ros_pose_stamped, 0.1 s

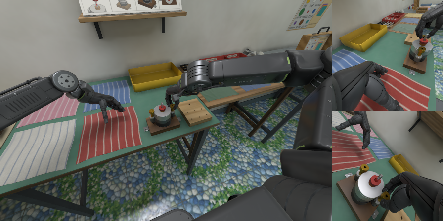R 484 -186 109, -1 0 -100, 97 26 -1, 15, tips 11 25 104, 20 51 106, 5 54 105, -8 34 50, -18 33 45. L 536 51 84, -52 -23 -83, -72 63 28, 81, tips 13 10 103, 18 -89 104, 3 -90 105, -11 -90 102, -24 -88 86. Base. Head -20 45. Camera 130 -28 467, 66 -24 -71, -34 -94 0
right_pose: {position: {x: 0.4844, y: -0.1858, z: 0.1087}, orientation: {x: -0.608, y: -0.794, z: 0.002, w: 0.005}}
right_gripper: {position: 0.0146}
right_thumb: {thumb_x: 0.0113, thumb_y: 0.0252, thumb_z: 0.1041}
right_index: {index_x: 0.0200, index_y: 0.0512, index_z: 0.1057}
right_middle: {middle_x: 0.0054, middle_y: 0.0537, middle_z: 0.1051}
right_ring: {ring_x: -0.0084, ring_y: 0.0340, ring_z: 0.0500}
right_little: {little_x: -0.0179, little_y: 0.0333, little_z: 0.0449}
left_pose: {position: {x: 0.5362, y: 0.0507, z: 0.0845}, orientation: {x: 0.427, y: -0.855, z: -0.014, w: 0.295}}
left_gripper: {position: 0.0806}
left_thumb: {thumb_x: 0.0126, thumb_y: 0.0104, thumb_z: 0.1033}
left_index: {index_x: 0.0177, index_y: -0.0891, index_z: 0.1042}
left_middle: {middle_x: 0.0034, middle_y: -0.0896, middle_z: 0.1052}
left_ring: {ring_x: -0.0105, ring_y: -0.0901, ring_z: 0.1021}
left_little: {little_x: -0.0237, little_y: -0.0879, little_z: 0.0857}
base: {forward: 0.0000, left: 0.0000, turn_left: 0.000}
head: {pan: -0.350, tilt: 0.784}

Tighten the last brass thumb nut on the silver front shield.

right_pose: {position: {x: 0.4853, y: -0.1860, z: 0.1092}, orientation: {x: -0.733, y: -0.680, z: 0.000, w: 0.001}}
right_gripper: {position: 0.0003}
right_thumb: {thumb_x: 0.0141, thumb_y: 0.0369, thumb_z: 0.1010}
right_index: {index_x: 0.0182, index_y: 0.0441, index_z: 0.1029}
right_middle: {middle_x: 0.0054, middle_y: 0.0475, middle_z: 0.1028}
right_ring: {ring_x: -0.0084, ring_y: 0.0351, ring_z: 0.0480}
right_little: {little_x: -0.0179, little_y: 0.0343, little_z: 0.0430}
left_pose: {position: {x: 0.5361, y: 0.0505, z: 0.0845}, orientation: {x: 0.427, y: -0.855, z: -0.014, w: 0.295}}
base: {forward: -0.0002, left: -0.0001, turn_left: 0.000}
head: {pan: -0.349, tilt: 0.783}
